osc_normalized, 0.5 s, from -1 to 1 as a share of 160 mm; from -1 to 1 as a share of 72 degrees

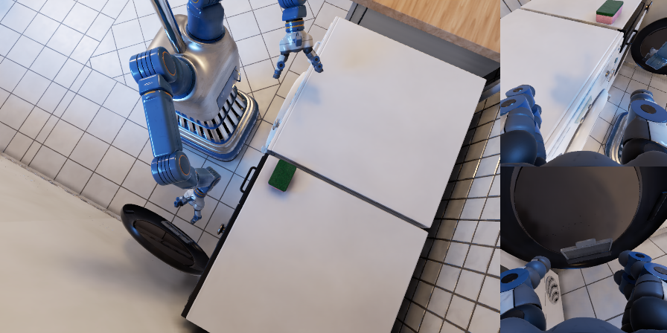R 255 -575 528, -19 -85 -49, -92 33 -21, 85, tips 0 -54 116, 15 53 117, -16 53 117. L 447 54 925, 49 -64 -60, -82 -56 -7, 115, tips 0 72 116, 15 -71 117, -15 -71 117. Camera 529 -443 1731, -9 15 -98, 89 45 -1

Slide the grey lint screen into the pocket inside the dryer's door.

done
